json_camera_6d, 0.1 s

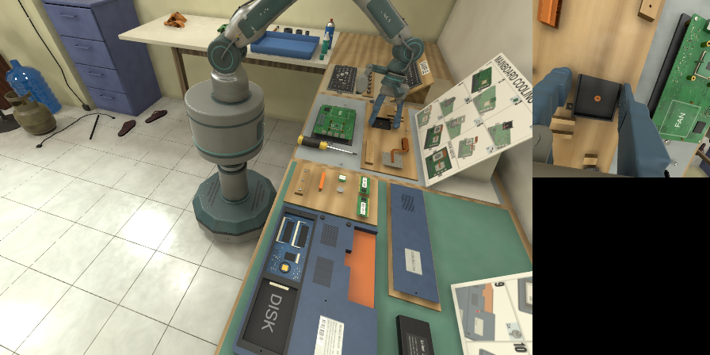R 407 -213 935, -19 80 56, -94 -31 12, 72. Base. Camera 1360, 2 -70 -72
{"arm": {"position": [0.407, -0.213, 0.935], "rotation": [-0.269, 0.509, -0.817, -0.943, -0.311, 0.117], "gripper": 0.072}, "base": [0.000, 0.000, 0.000]}

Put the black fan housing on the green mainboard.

{"arm": {"position": [0.407, -0.213, 0.935], "rotation": [-0.277, 0.508, -0.816, -0.940, -0.318, 0.122], "gripper": 0.060}, "base": [0.000, 0.000, 0.000]}
